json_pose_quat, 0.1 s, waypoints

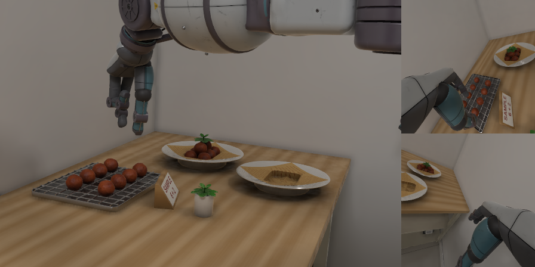R 505 64 141, 0 0 -100, 100 0 0, 119, tips 21 -14 152, 30 130 154, 6 130 155. L 642 795 171, -2 0 -100, -100 -4 2, 32, tips 21 -21 153, 22 -92 155, 9 -55 93. Base. Camera -319 1208 384, 84 -50 -22, -50 -86 6
{"right": {"position": [0.505, 0.064, 0.141], "rotation": [0.001, 0.707, 0.707, 0.000], "gripper": 0.119, "thumb": [0.021, -0.014, 0.152], "index": [0.030, 0.130, 0.154], "middle": [0.006, 0.130, 0.155]}, "left": {"position": [0.642, 0.795, 0.171], "rotation": [0.007, 0.722, -0.692, -0.005], "gripper": 0.032, "thumb": [0.021, -0.021, 0.153], "index": [0.022, -0.092, 0.155], "middle": [0.009, -0.055, 0.093]}, "base": [0.000, 0.000, 0.000]}

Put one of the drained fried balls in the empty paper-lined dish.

{"right": {"position": [0.505, 0.063, 0.141], "rotation": [0.000, 0.707, 0.707, 0.000]}, "left": {"position": [0.692, 0.843, 0.144], "rotation": [0.000, 0.707, -0.707, 0.000], "gripper": 0.030, "thumb": [0.021, -0.023, 0.153], "index": [0.021, -0.093, 0.154], "middle": [0.009, -0.054, 0.093]}}
